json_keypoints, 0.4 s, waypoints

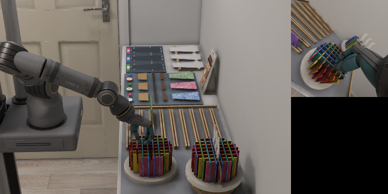R 413 -206 932, 0 1 -100, 100 0 0, 5, tips 13 30 105, 18 48 106, 3 49 105. Base. Camera 390 -1490 1811, 2 87 -49, 100 -3 0
{"arm": {"points": [413.2, -206.7, 1051.5, 400.8, -206.0, 931.5, 425.9, -206.0, 931.5], "thumb": [12.6, 30.4, 104.6], "index": [17.6, 47.5, 106.1], "middle": [3.2, 48.7, 104.9]}, "base": [0.0, 0.0, 0.000]}

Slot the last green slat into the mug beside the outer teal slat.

{"arm": {"points": [413.0, -207.2, 1059.7, 397.3, -206.4, 939.7, 429.0, -206.4, 939.8], "thumb": [12.9, 28.1, 104.5], "index": [17.6, 51.5, 105.1], "middle": [3.2, 51.5, 105.0]}}
